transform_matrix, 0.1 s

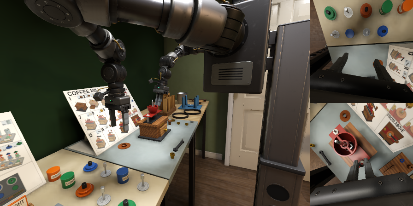R 500 -52 1037, 11 31 -95, 94 -33 0, 17. L 408 350 1032, 0 0 -100, 99 -11 0, 76. Base. Camera -33 698 1227, 58 -79 -19, -81 -59 -4
right matrix: 0.315 0.943 0.106 0.500 0.892 -0.332 0.307 -0.052 0.324 -0.002 -0.946 1.037; gripper: 0.017
left matrix: 0.107 0.994 0.000 0.408 0.994 -0.107 -0.004 0.350 -0.003 0.001 -1.000 1.032; gripper: 0.076
base: 0.000 0.000 0.000

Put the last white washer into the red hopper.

right matrix: 0.314 0.943 0.108 0.503 0.892 -0.332 0.307 -0.049 0.326 0.000 -0.945 1.027; gripper: 0.009
left matrix: 0.107 0.994 -0.001 0.408 0.994 -0.107 -0.004 0.350 -0.004 0.000 -1.000 1.031
